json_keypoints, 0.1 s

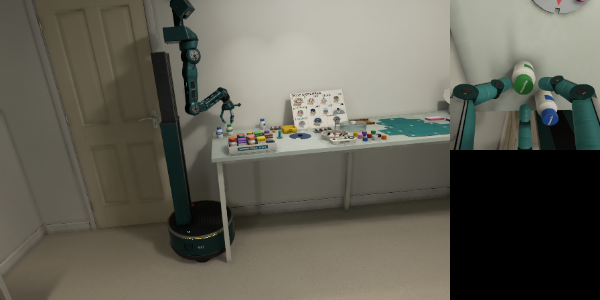R 308 165 964, 0 -1 -100, -55 -84 1, 46, tips 0 -31 153, 27 16 152, -27 16 153. Base. Camera 169 -1840 1396, 4 95 -31, 99 -7 -9
{"arm": {"points": [308.4, 165.9, 1083.6, 326.5, 192.2, 963.3, 290.3, 137.0, 963.9], "thumb": [0.0, -31.4, 152.7], "index": [27.1, 15.7, 152.2], "middle": [-27.0, 15.6, 152.6]}, "base": [0.0, 0.0, 0.000]}

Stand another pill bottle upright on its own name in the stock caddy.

{"arm": {"points": [307.1, 169.1, 1083.8, 324.7, 196.4, 963.6, 288.8, 140.8, 963.9], "thumb": [0.0, -31.5, 152.7], "index": [27.4, 15.5, 152.1], "middle": [-27.2, 15.4, 152.6]}}
